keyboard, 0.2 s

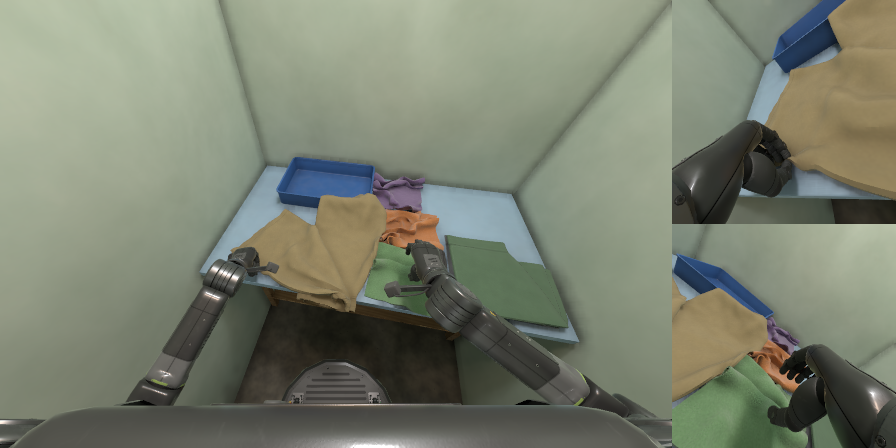R 207 545 312, 3 94 34, 9 -34 93, 49, tips 15 15 124, 21 79 126, 4 79 126, -12 79 122, -28 82 109. L -261 653 354, -2 100 9, 20 9 -98, 3, tips 17 -45 118, 21 -61 123, 4 -66 123, -13 -67 122, -28 -69 109. Base. Head 0 50. Camera 667, 0 77 64, 100 0 0

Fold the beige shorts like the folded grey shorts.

R> x1 L> f2 x3 thumb -1 7 4 index 0 -2 2 middle 0 0 1 ring 0 2 0 little 0 2 0
